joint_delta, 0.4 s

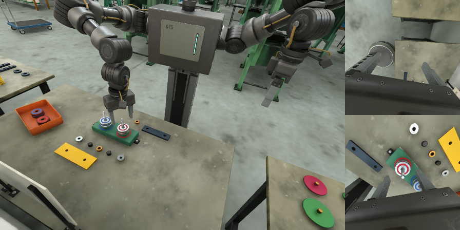R joints 106 15 -114 99 -68 12 -61, 525 -126 119, 0 0 -100, 80 -60 0, 69. L joints 152 45 -138 113 -77 37 -142, 440 389 338, 0 0 -100, 96 -28 0, 110. Torso joints 707. Base. Camera 981 189 612, -74 -16 -65, -29 95 10

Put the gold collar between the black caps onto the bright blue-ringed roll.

R520500465395505558398475 L499499500499501500500500 B500500500
